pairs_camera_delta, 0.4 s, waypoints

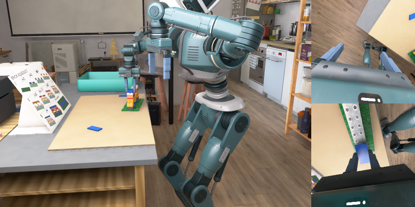R -136 -78 1546, 2 95 31, 100 1 -9, 31. L 12 -110 1009, 1 96 29, -42 -26 87, 110. Base. Camera 487, -2 -96 -29

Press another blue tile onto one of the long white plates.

R: position x=+0 y=+7 z=+2 rotation rx=-0.1 ry=+0.0 rz=+0.1 grip=-31 | L: position x=+0 y=+0 z=+0 | base forward=+0 left=+0 turn_left=+0.0
